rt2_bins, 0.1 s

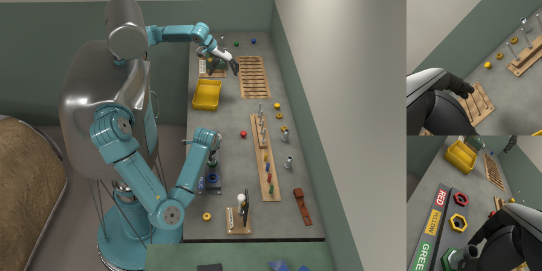R 370 -45 81, 0 1 -100, 41 91 0, 12, tips 15 28 125, 15 64 126, 6 45 62. L 429 380 168, 0 0 -100, -100 0 0, 96, tips 15 12 123, 21 -106 124, 4 -106 125. Base. Camera 339 -998 1139, 0 71 -71, 100 -1 -1

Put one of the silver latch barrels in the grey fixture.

0 130 129 142 128 128 126 210 128 125 128 128 131 128 128 128 130 128 128 128 128 128 128 0 128 128 128 128 128 128 128 128 128 128 128 128
